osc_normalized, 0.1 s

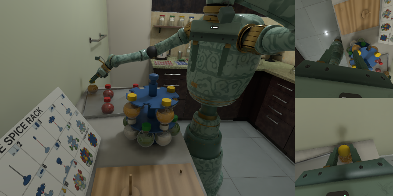R 697 -409 103, 73 -17 -66, -22 -98 1, 35. L 422 403 391, 1 -1 -100, 75 -66 1, 60. Base. Camera 739 778 510, -33 -84 -42, -94 34 4

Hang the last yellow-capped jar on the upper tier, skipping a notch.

[-0.002, 0.009, 0.116, -0.001, 0.001, 0.029, 0.55, 0.000, 0.000, 0.000, 0.000, 0.000, 0.000, -0.09, 0.000, 0.000, 0.000]
